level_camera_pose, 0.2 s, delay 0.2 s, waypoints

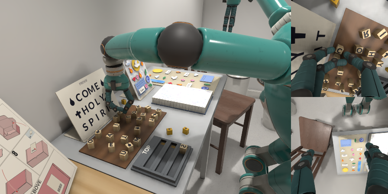R 383 180 995, 0 100 0, -47 0 -88, 126, tips 0 -75 146, 12 74 147, -12 74 147. L -114 402 658, 0 100 0, 99 0 -16, 6, tips 0 19 145, 12 -20 147, -12 11 130. Base. Camera 1223, -2 47 88, 100 4 0
R596545499500600500453500412126t500500500i500500500m500500500 L471600414500600500599500484006t500500500i500500500m500500500 B500500500

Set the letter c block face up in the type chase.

L471603415500600500599500484007
